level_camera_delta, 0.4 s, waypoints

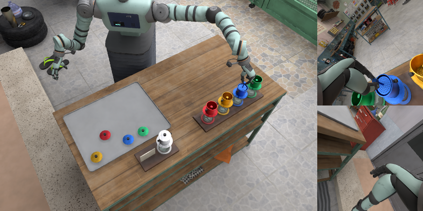R -606 1166 1053, 0 100 0, -44 0 -90, 81, tips 13 -10 103, 18 89 104, 3 90 105. L 465 1013 855, 0 100 0, -79 0 61, 2, tips 14 -28 104, 14 -48 105, 6 -38 53. Base. Camera 1961, 0 82 57, 100 0 0

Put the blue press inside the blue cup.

R500500500 L500539500500500500498t501489497i501510496m500501501 B500500500
